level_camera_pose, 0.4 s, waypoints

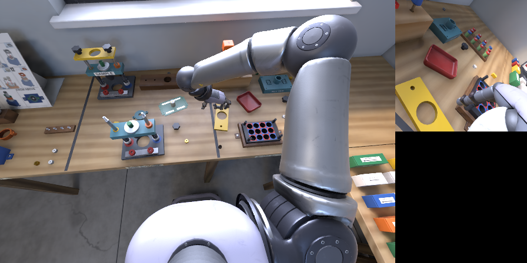R 66 503 369, -1 100 7, 100 1 9, 75, tips 13 -5 105, 19 80 107, 5 84 105, -8 33 56. Base. Head -6 63. Camera 614, 0 89 45, 100 0 0
R517626342499600507600501509075t500500500i500500500m500500500r500500500 B500500500 E500500

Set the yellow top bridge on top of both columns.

R528637348500600500599500489074i501503499 E500499
